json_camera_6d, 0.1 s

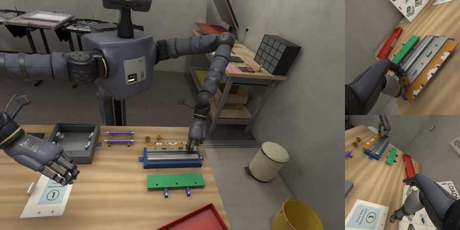R -338 157 499, -13 78 61, 99 16 1, 96, tips 15 -12 123, 21 106 124, 4 106 125, -13 107 122, -28 104 102. L 82 141 817, -13 78 62, 20 -59 78, 19, tips 14 -29 124, 23 -64 125, 6 -63 124, -10 -43 56, -22 -42 51. Base. Camera 670, 13 -78 -61
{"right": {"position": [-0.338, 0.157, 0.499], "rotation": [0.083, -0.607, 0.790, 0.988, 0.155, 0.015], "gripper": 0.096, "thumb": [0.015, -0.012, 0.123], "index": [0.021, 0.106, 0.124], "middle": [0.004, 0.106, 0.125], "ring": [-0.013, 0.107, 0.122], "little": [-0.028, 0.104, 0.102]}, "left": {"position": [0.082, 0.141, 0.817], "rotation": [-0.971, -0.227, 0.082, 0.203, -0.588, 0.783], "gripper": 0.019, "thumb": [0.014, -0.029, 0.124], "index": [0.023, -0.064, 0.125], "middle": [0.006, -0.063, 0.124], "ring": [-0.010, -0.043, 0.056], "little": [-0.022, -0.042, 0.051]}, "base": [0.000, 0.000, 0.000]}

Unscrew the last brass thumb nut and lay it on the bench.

{"right": {"position": [-0.338, 0.157, 0.499], "rotation": [0.084, -0.606, 0.791, 0.988, 0.155, 0.015], "gripper": 0.096, "thumb": [0.015, -0.012, 0.123], "index": [0.021, 0.106, 0.124], "middle": [0.004, 0.106, 0.125], "ring": [-0.013, 0.107, 0.122], "little": [-0.028, 0.104, 0.102]}, "left": {"position": [0.081, 0.142, 0.818], "rotation": [-0.992, -0.105, -0.076, 0.006, -0.622, 0.783], "gripper": 0.005, "thumb": [0.019, -0.045, 0.119], "index": [0.022, -0.056, 0.122], "middle": [0.006, -0.058, 0.122], "ring": [-0.010, -0.043, 0.056], "little": [-0.021, -0.041, 0.051]}, "base": [0.000, 0.000, 0.000]}
